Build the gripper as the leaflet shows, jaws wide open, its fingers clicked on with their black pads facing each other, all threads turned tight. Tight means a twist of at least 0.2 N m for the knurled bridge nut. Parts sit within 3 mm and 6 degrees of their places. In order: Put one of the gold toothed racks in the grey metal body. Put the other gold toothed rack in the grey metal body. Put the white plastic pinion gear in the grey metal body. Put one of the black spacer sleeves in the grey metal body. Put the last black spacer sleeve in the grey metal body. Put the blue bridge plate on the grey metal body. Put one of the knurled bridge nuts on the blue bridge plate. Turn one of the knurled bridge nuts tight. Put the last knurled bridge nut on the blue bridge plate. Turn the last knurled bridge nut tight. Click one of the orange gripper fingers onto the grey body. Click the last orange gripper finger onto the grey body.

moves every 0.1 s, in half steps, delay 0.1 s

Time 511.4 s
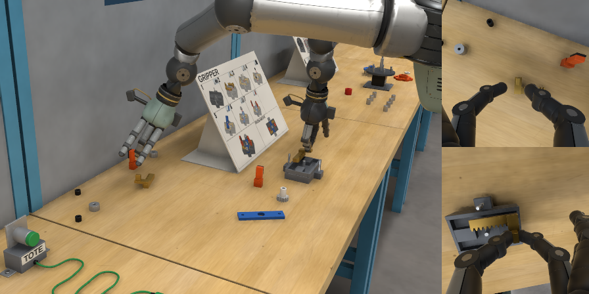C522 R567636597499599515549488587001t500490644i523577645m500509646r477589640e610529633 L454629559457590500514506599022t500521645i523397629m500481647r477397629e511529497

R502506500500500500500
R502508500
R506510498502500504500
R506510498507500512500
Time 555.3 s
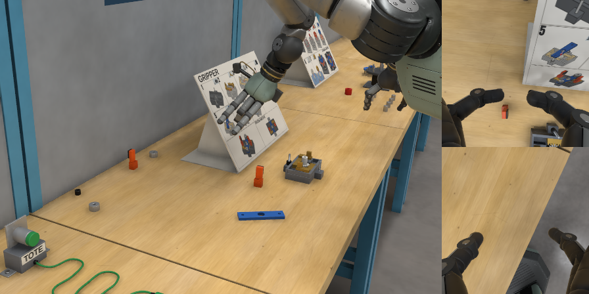C522 R633619643499592539600500503089t500446646i523603629m500553647r477602629e695517629 L512615576456589514541505591026t500523629i523397629m500479630r477397629e505503526

L381520452500496506500e433570390
L381520454502496506500e443576382
L379520454502496506500e459576387
L381518456500496506500e474570398
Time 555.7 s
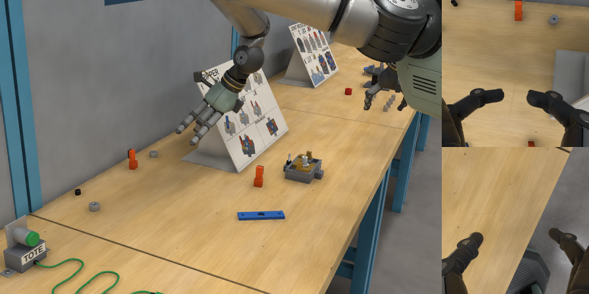C522 R633619642499592539600500503089t500446646i523603629m500553647r477602629e695517629 L485619567453587514538506592026t500523629i523397629m500479630r477397629e493519501

L381518456500496506500e486564405
L383518457502498506500e493558415
L379518454502498506500
L383516457502498506500
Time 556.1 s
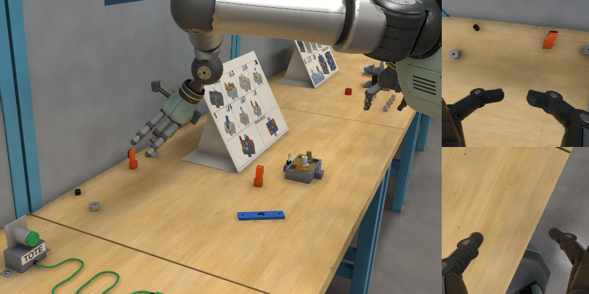C522 R633619642499592539600500503089t500446646i523603629m500553647r477602629e695517629 L461623559449585512535507593026t500523629i523397629m500479630r477398629e491529485

L380516458502496506500e506526462
L380518460502496506500e505522480
L386520463502498506500
L394522465502498506500
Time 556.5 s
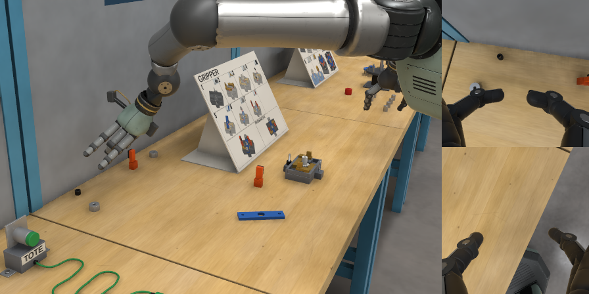C522 R633619642499592539600500503089t500446646i523603629m500553647r477602629e695517629 L431628548446583511532509594026t500523629i523397629m500479630r477398629e491535476

L416540473502498506500
L445558486
L474558496
L496546504502502502500
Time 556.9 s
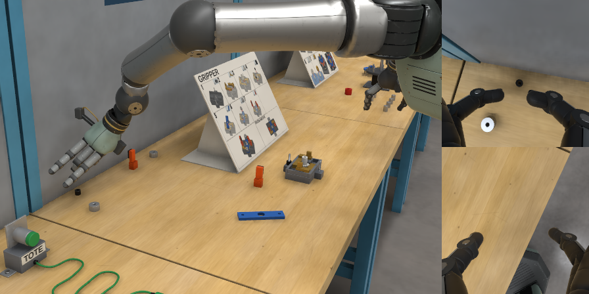C522 R633619642499592539600500503089t500446646i523603629m500553647r477602629e695517629 L417638543444582510531509595026t500523629i523397629m500479630r477398629e491538479

L508524506
hold
hold
hold
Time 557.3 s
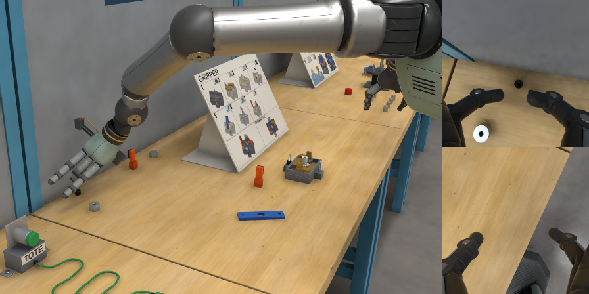C522 R633619642499592539600500503089t500446646i523603629m500553647r477602629e695517629 L418643544443581511531509595026t500523629i523397629m500479630r477398629e491540482

hold
hold
L504496502
L506496504
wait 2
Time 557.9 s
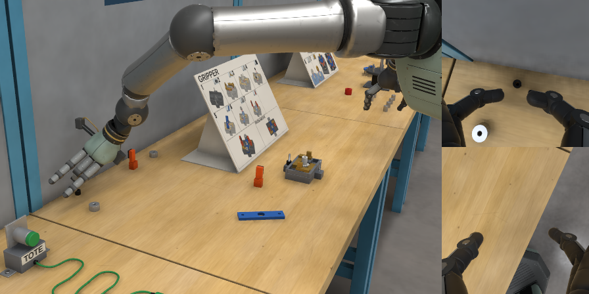C522 R633619642499592539600500503089t500446646i523603629m500553647r477602629e695517629 L418643545443581511531509595026t500523629i523397629m500479630r477398629e491540483

hold
L500506496
L496518494
L486526499
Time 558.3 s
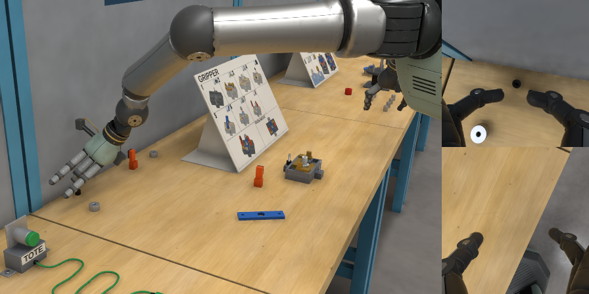C522 R633619642499592539600500503089t500446646i523603629m500553647r477602629e695517629 L417644544443581511531509595026t500523629i523397629m500479630r477398629e491540483

L478528507
L482532507
L490530505502500502500
L496524500
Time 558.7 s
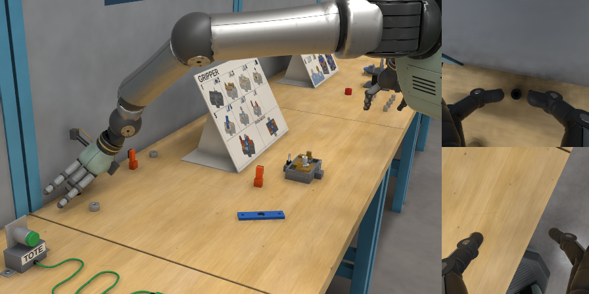C522 R633619643499592539600500503089t500446646i523603629m500553647r477602629e695517629 L413652546443582511531509595026t500523629i523397629m500479630r477398629e491544489

L500514498
L504506498
L504502498
Lt500501501
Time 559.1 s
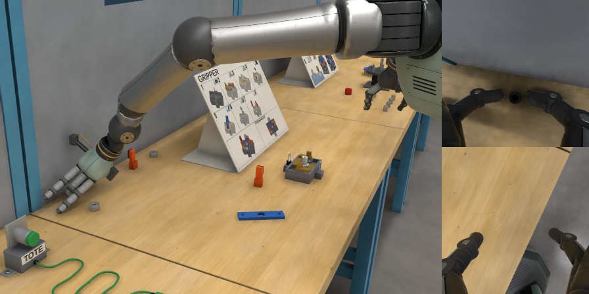C522 R633619642499592539600500503089t500446646i523603629m500553647r477602629e695517629 L413654546443581512531508595026t500522628i523397629m500479630r477398629e491547492

hold
Lm500501500
L504500494502502498500t500498501m500505500
L504500494504506496500t500497501
Lt500496501m500505500
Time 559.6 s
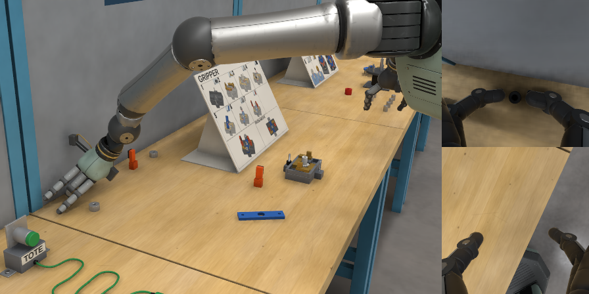C522 R633619642499592539600500503089t500446646i523603629m500553647r477602629e695517629 L413654546444582515533505594021t500521628i523397629m500482630r477397629e491547490

Lm500505500
Lt500497500m500505500
Lt500497500m500505500
Lt500496500m500505500
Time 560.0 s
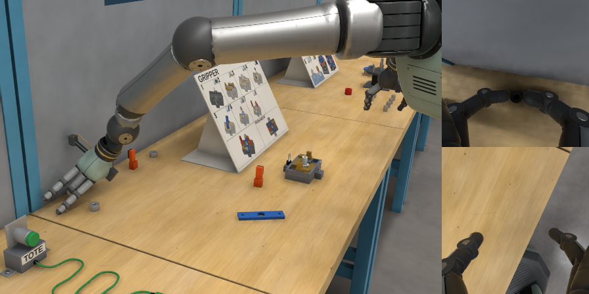C522 R633619642499592539600500503089t500446646i523603629m500553647r477602629e695517629 L413654546444582515534505594012t500517629i523397629m500487630r477397629e491546490

L502498496502500500500t500501500m500501500
Lt500499499i500501501m500504498r500502502
Lt500496497i500504504m500508495r500505505
L502494498500500500500t500494497i500508506m500510494r500506505
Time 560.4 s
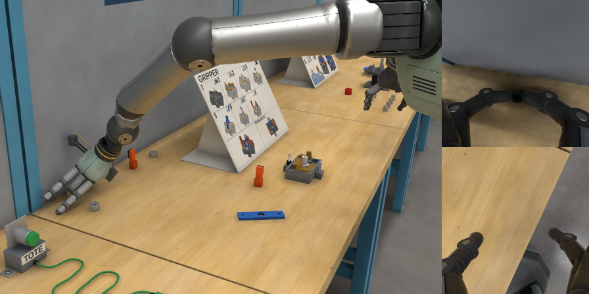C522 R633619642499592539600500503089t500446646i523603629m500553647r477602629e695517629 L413654546444582516534505594010t500517629i523398630m500489630r477397629e491546489

L502488498t500494497i500507506r500507506
L502472498t500493497i500506505m500509496
L506452498i500507505r500506505
L524428504t500495498m500506498r500506505
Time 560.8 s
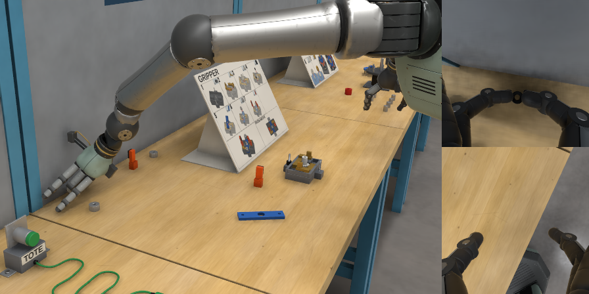C522 R633619642499592539600500503089t500446646i523603629m500553647r477602629e695517629 L413651545444582515534505594009t500516628i523405636m500490630r477403634e491545488

L548416509t500497499m500504499r500507505
L581436517i500504502m500505498r500504503
L613466525500502500500t500496498i500505503m500506496r500503502
L626488528t500495498i500505503m500508496r500503502
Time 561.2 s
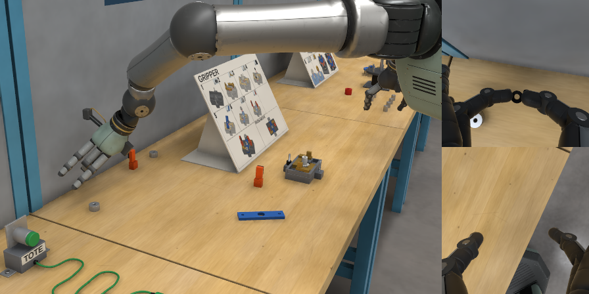C522 R633619642499592539600500503089t500446646i523603629m500553647r477602629e695517629 L426636548444581516534505594009t500516629i523412640m500489631r477409639e491539477

L628494530500502498500t500495497i500505503m500509495r500501501
L628496528498504498500t500494497r500502501e497492520
L630494528t500493496m500510494r500501500
L630492530500502500500
